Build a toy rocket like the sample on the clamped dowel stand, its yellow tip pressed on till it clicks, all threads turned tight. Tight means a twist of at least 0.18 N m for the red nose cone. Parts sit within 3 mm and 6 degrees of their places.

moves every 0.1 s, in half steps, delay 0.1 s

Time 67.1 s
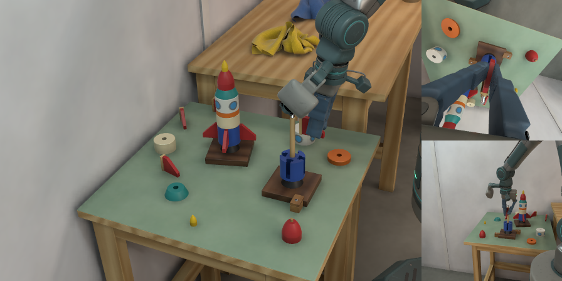C532 R541666515484598508453499412008e624545540

R501566503
R502540501
R504516502
hold
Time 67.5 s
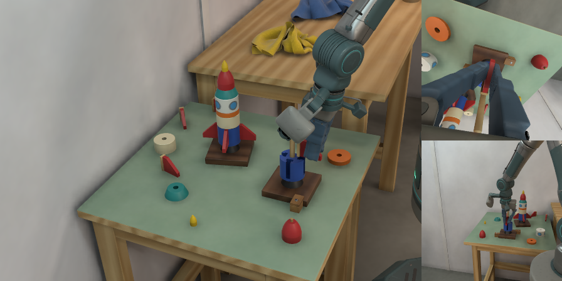C532 R540679516483598507453498412008e615548537

hold
hold
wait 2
R500498500
hold
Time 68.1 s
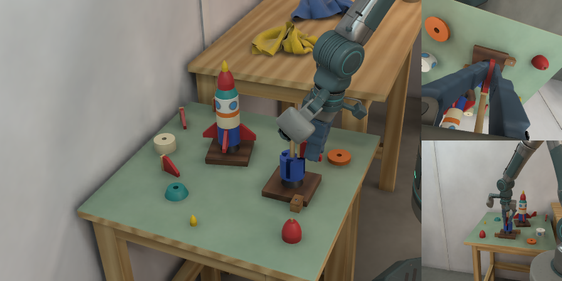C532 R540679516483598507453498412008e614548536

hold
hold
R503502499
R503504499
R503506499500502500500
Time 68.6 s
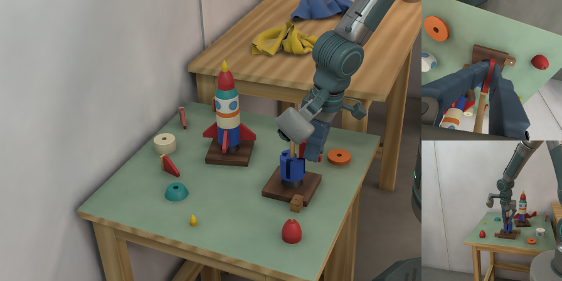C532 R540679515483598507453498412008e614549536

R504504500
R504506502
R504508502
hold
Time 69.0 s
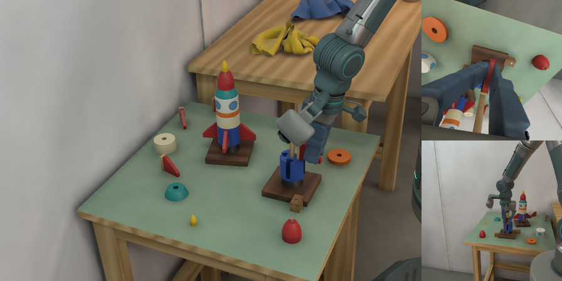C532 R540680515482598507452498412008e613549536

hold
R504502502497498496500
R504498500
R504496500497500496500
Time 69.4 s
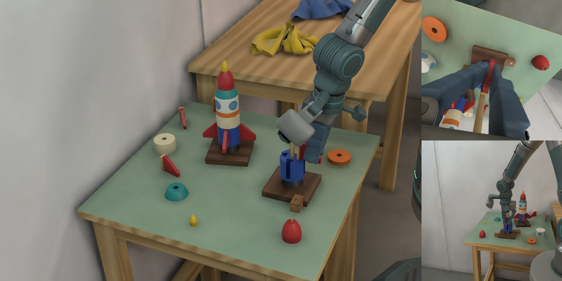C532 R540680515483598507453498412008e613549536

R504498500
R504500502
R504504502
R504506502
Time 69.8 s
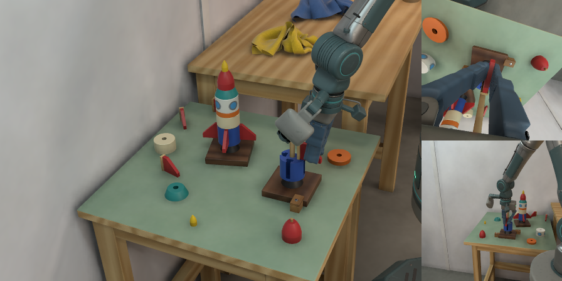C532 R540680515484598506452498412008e613549536

R504508502
R504510502
hold
hold
